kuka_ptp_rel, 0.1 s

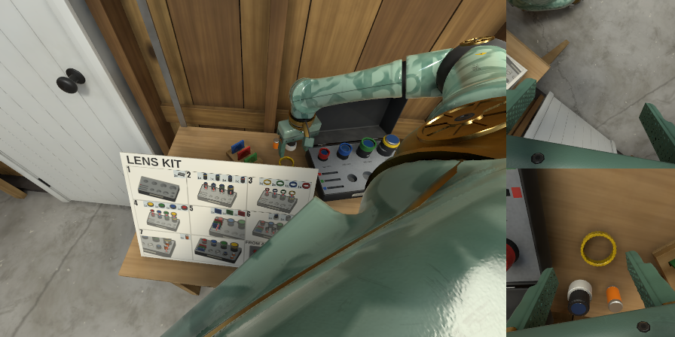R joints 44 78 -71 102 92 -74 72, 352 -453 888, 1 -1 -100, 40 92 0, 73. L joints 80 62 -66 127 139 -131 94, 363 268 1127, 0 1 -100, 30 95 1, 110. Torso joints 418. Base. Head -42 55. Camera 95 -48 1444, 43 -38 -82, -67 -74 0

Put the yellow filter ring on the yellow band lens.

R: PTP_REL {A1 -0.45, A2 -1.13, A3 -0.18, A4 -1.48, A5 -0.35, A6 0.72, A7 -1.31}
